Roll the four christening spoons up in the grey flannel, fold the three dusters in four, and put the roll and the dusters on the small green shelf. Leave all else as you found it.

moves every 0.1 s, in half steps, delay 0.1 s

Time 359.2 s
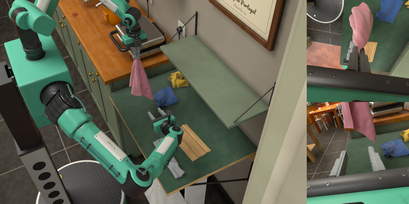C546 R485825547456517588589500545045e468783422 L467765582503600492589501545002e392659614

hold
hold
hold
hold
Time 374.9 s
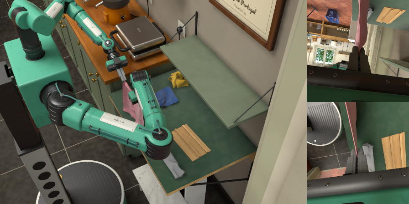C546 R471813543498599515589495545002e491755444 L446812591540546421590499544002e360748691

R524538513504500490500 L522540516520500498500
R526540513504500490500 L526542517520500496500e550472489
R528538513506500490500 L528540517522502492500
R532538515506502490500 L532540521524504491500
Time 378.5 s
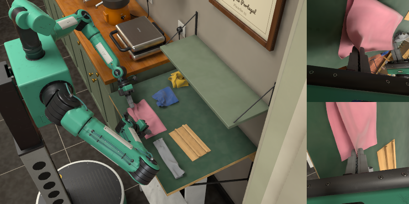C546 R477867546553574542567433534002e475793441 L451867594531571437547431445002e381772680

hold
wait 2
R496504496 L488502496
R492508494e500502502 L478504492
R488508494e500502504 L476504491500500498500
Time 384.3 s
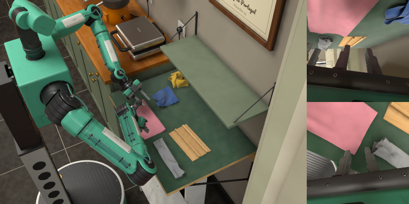C546 R471859542539591515587470460030e471800444 L474848585569561460564476573034e399760673

R498500500502516508500 L518498488486480520500
R498500502502516508500 L518498488488482520500
R498500502504514508500 L518498486488482520500
R500500500504514508503 L518498486486480522503
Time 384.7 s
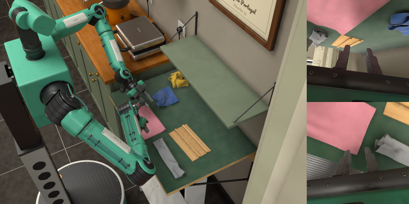C546 R471860542534593513583477449030e471802445 L479848582565567463554494584034e406756668

R500500500502514508500 L516498486488480522500
R500500502502514508500 L514498484490482522500
R498500500502514508500 L514500484490482522500
R498502500502514508500 L516500484492480522500
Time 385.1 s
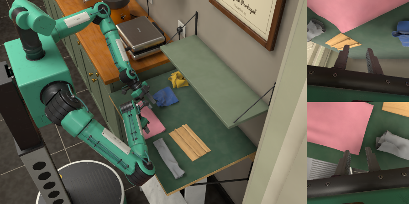C546 R471860543530595512578483440033e470803445 L483849579558573465541511591037e413751662

R500502502504514506500 L516502484491480524500
R500500502504514506503e502500504 L514504484491482524500
R498500500502514508500 L514504484493482524500
R498500502502514508500 L514506484493482524503e539466443
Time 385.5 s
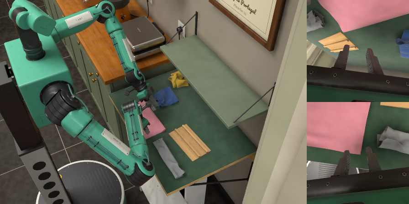C546 R472861543526596511572489431036e469804446 L486850575549581467524523594037e422744653

R498502502502514508500 L514506484493480524500e531480451
R498502502502514508500 L512506484492480522500e531480447
R498502502504514508500 L510508482492482522500e529482447
R500502502504514506500 L512508482493482524500e525488451
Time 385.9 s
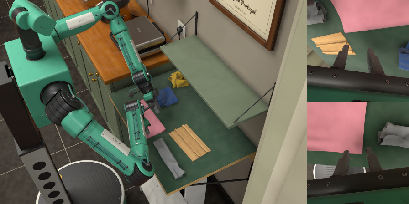C546 R472861543520597510565494424036e469805446 L490852572539587469505532595040e429738642

R498504500502514506503 L510508482495482524500e515514472
R498502502502512506500 L508508480498482522500e508538488
R500502504502510506500 L502512480503484524500e506550490
R500502504502508504500 L502512480509484524500e510552478
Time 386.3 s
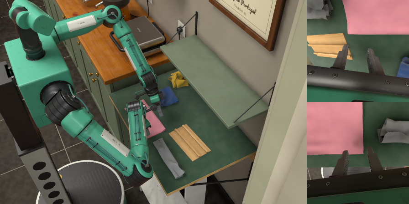C546 R472862543517598510557499418039e468805446 L493854567527592471487533593040e433739635

R500502502502508504500 L503514476513486524500e513552468
R500502502502508504500 L505514476513486524500e513552462
R500504502500506504500 L502518478513486524500
R500504502500506504500 L500518478515486524500
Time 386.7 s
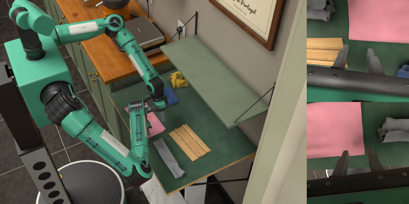C546 R473863544514598511552502415039e467806446 L494858562511598482471520593040e435750629

R500502504502508504500 L499518474515488524500e515544434
R500504502502508504503 L499518474514488522500e509560440
R500504502502506504500 L497522476514486522500e505564436
R500504504502506504500 L496520478514486522500e499558434
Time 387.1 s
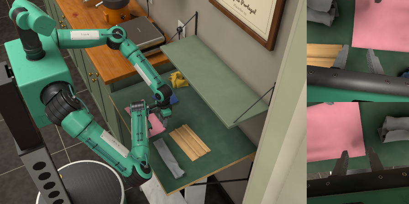C546 R473865544511599511547504412042e467807446 L495862557494600493459504591040e438759616

L496512486508492514500
R498498502500502500500
hold
hold
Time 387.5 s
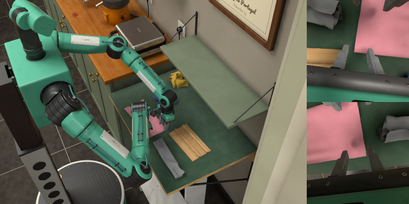C546 R473865545510599511545506411042e466808446 L495865554485599497455495589040e438767607

R498498500
hold
hold
hold
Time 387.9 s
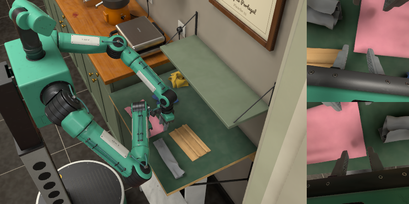C546 R473865544510599511545506411042e466808446 L495865555485599497455496589040e438767608

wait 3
R498498502 L496498502
hold
hold
L498496502
hold
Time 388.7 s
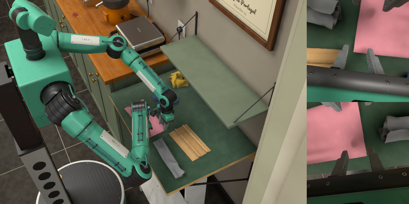C546 R473865545510599511545506411042e466808447 L494865555485599497455496589040e438767608

L496498502
R498506500498500502500 L496506500
R498512498496500506500 L496512500
R498516496496500508500 L496516498500500502500
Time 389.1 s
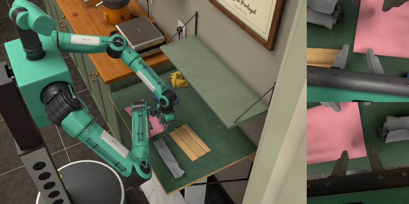C546 R473866545509599511545505411042e466808447 L494865555485599497455496589040e438767608

R498516496496500508500 L496516498
R498516496496498508500 L494514498
R496514498496498506500 L496512500500500500500
R498512500498500504500 L496512500e492526492
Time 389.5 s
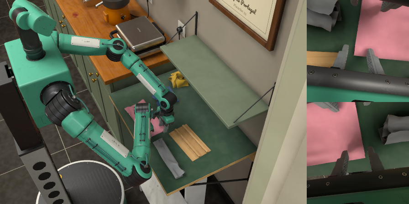C546 R474870544503600508545505411042e466808448 L494869554484599497455495589040e437770606

R498508500 L496508500e492528496
R498506500 L496506502
R498506500 L498506502
R498506500 L498506500
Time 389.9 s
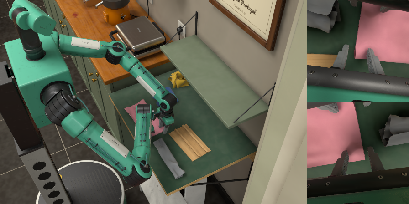C546 R474872543501600507545505411042e466809448 L494872554484599497455495589040e436774605

R498506500 L498506500
hold
hold
R496502502500500500494 L498500502500500500496
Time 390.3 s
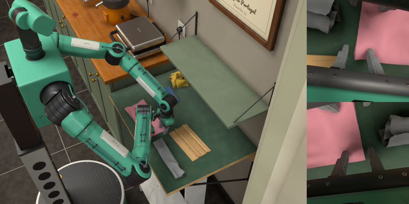C546 R474873543501600507545505411042e466809448 L494873554484599497455495589040e436775605

R496502504502500500490 L496500504500500502492
R494502506 L496500506
R494502506502500500495 L494500506502500500496
R494502508 L494500508
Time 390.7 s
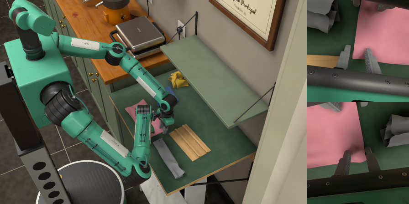C546 R473873544501600507545506411032e466809448 L494873554483599497455495589032e436776605

R494502508502500500496 L494500508502500500496
hold
R496502506502500502497 L496500506502500502496
R494502506 L494500508
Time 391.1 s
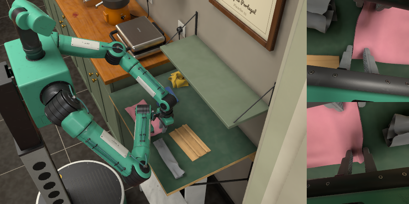C546 R473873545501600508545507411023e465810449 L493873555483599499455494589024e436775605

R494502506502500500495 L494500506502500502496
R494502506502500500500 L494500506
R494502504502500500497 L496500506500500500496
R494502506 L496500506
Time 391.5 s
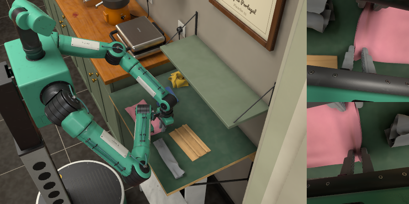C546 R473873546500600509544508411016e465810449 L493873556482598500455492589016e436775605

R494502506500500500494 L496500506500500500494
R492502508500500500494 L494500508502500500494
R492502508 L494500510
hold
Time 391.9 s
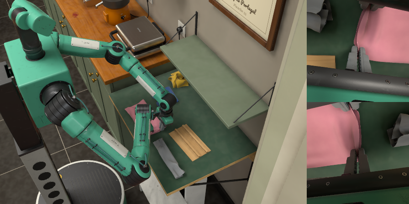C546 R472873547500599510544509411006e465810450 L492873557482598500456492589005e436775606

L498500504500500498495
hold
hold
L498500502500500500500
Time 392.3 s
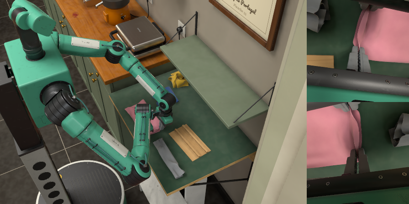C546 R472873547501599510544509411005e465811450 L492873558482598500455492589002e436775607

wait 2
R494496502 L498496502
R494490502502500500500 L498490500502500500500
R494482504 L500482500
R494476502502500500495 L498474500502500500500
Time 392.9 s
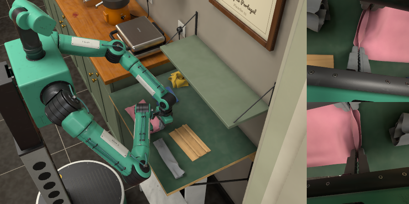C546 R472872548501599511544510411005e465810450 L492871558482598501455491589002e436774607

R494468504504500498500 L496468504502500500500
R494462508506500496500 L496462506504500500500e508472504
R494454510504500496500 L496452508504500500500e508464510
R492446510504500496500 L494444510504500500500e506460518
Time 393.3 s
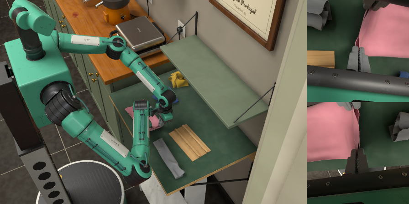C546 R471864549502599514545512411003e466809449 L492864558481598503455489589002e437769609

R492436512504500496500 L492436516e505456526
R492436512504502498500 L492434516502500500500
R492460508 L494456512502500500500
R496484504502500500500 L496482504
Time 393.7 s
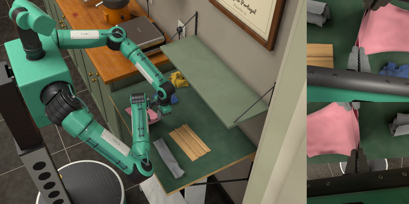C546 R470852551505598517544514411003e468807450 L490852561482598505455487589002e438760615

hold
hold
R496500500
hold
R496494502 L496492504
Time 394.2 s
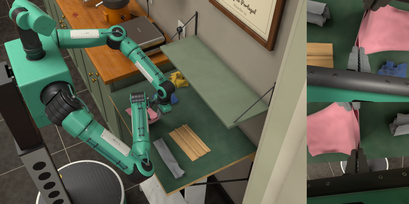C546 R470851551505598518544514411003e469807450 L490851561481598505455487589002e438758616

R492466510498496498500e518488518 L494466512498496498500
R488436520496494498500 L490438522498494498500
R487426524496494498500 L487426526496494498500
R488426522496492496500 L487424526496492498500e489450544
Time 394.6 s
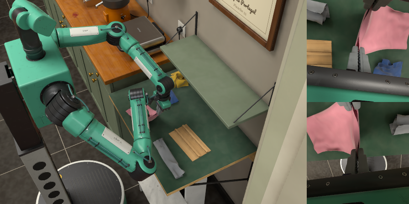C546 R469844553505598517547513412003e472805454 L489844563482598504453488588002e437754621

R490424518496492496500 L487422526496492498500
R494426514496492496500 L487424526496492498500
R496420512496484496500e539462537 L487420530496484496500
R498416512498476494500e553432529 L485416532498476494500e475446549
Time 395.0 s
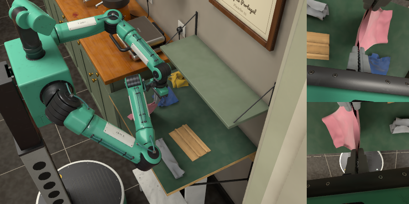C546 R467828557508599515552509415003e477801462 L487828569484599500448492585002e434743632

R500418510498472492500e558410523 L485414532498472492500e475444549
R502420510496470492500e554400519 L487416530498470492500e469448545
R504440508496470492500e540416513 L489438524498470492500e473462537
R508460506498472490500e522446506 L494460518498470490500e477474530
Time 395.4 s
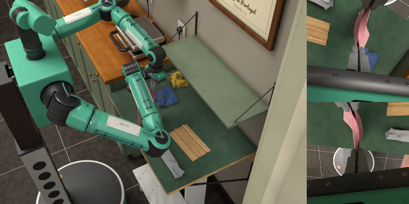C546 R468810560510598515568504427003e489783468 L485810575490599496432496573002e428731643

R512478504498472488500e510472500 L496478514498472488500e481482524
R514486502500472488500e504484496 L498486510498472488500
R516490500500472486500e504484490 L500490510500472486500
R520492498500472486500 L502490508500472486500
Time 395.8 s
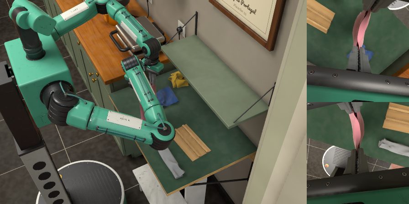C546 R471804561515597517582497443003e492774468 L484804579500600493418504557002e423725649

R524492499500474486500 L502490508500472486500
R524494497500474486500 L502494508500472486500
R526494497500472486500 L504494508498474486500
R528494497500472486500 L504496508498474486500
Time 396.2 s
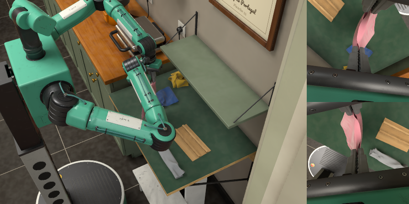C546 R476803560521596520591488461003e493771464 L485803580512599495408513538002e420722651

R528496499500472484500 L504496508500472486500e496484500
R528496499500474484500 L506496506500472486500
R528496501498474484500 L506496506500474486500
R528498503498474484500e496502486 L508498506498474484500
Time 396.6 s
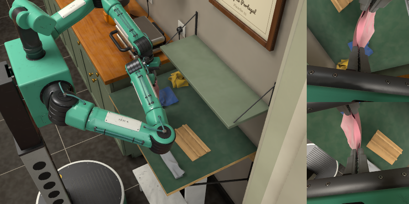C546 R483803560527593525596477481003e492768459 L487802582523597498404523519002e419719652

R530500505496474484500e496506488 L508500506496474482500
R530502505496476482500 L510500506496476482500
R532500505496476480500 L512500506496476482500
R532502507496476480500 L512502504494476482500
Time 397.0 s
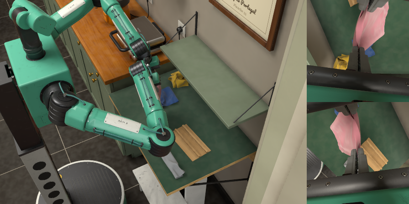C546 R490803560533590529594465500003e492768456 L489802583535594502406535500002e418718652

R534504507496476482500 L512504502494476480500
R536504509494476482500 L514506504496476480500
R538504509496476480500 L516508504496476482500e510514492
R538506509496476480500 L518508502496476482500e512516490
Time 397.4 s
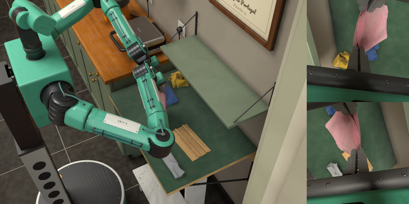C546 R498804562540586533586453519003e492766454 L493803584548588506414548481002e419720652

R538508509496476482500 L518508502496476480500e514520488
R536508511496478482500 L516506502496478482500
R520504508498488488500 L510504500498486490500
R504500504
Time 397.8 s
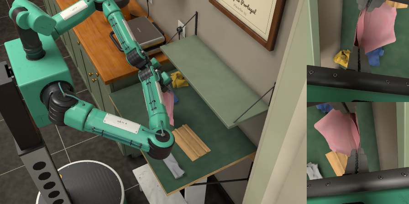C546 R507806564545581538574442535003e491766452 L497806584558581513426558465002e422723650

L496498502500500498500
hold
hold
hold
